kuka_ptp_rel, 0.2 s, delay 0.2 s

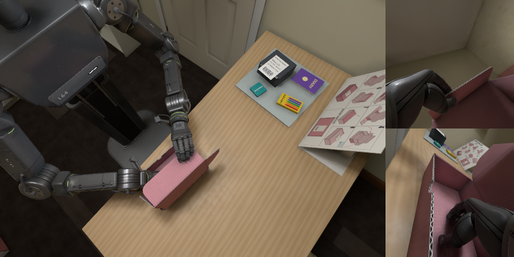R joints 19 26 -49 97 35 -54 -6, 444 -37 795, 0 1 -100, 62 78 1, 36, tips 12 15 104, 18 64 105, 4 64 105, -10 64 102, -23 66 92. L joints 2 29 -30 115 17 2 11, 488 43 1018, 70 -58 -42, -35 24 -90, 5, tips 13 -34 102, 14 -51 105, 3 -51 104, -11 -50 103, -23 -49 92. Torso joints 793. Base. Camera 656 -3 1669, -30 21 -93, 73 67 -8

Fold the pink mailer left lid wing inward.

R: PTP_REL {A1 0.03, A2 -0.03, A3 -0.01, A4 -0.08, A5 0.03, A6 0.02, A7 -0.03}
R: GRIP(21.9)
L: PTP_REL {A1 -1.41, A2 1.17, A3 1.35, A4 2.04, A5 0.24, A6 -1.46, A7 0.37}
L: GRIP(35.3)
L: SET_thumb({thumb_x -0.8, thumb_y 1.6, thumb_z 0.4})
L: SET_index({index_x 2.3, index_y 2.4, index_z 0.0})
L: SET_ring({ring_x 0.0, ring_y -2.1, ring_z -0.9})
L: SET_little({little_x -0.6, little_y -3.6, little_z 0.1})
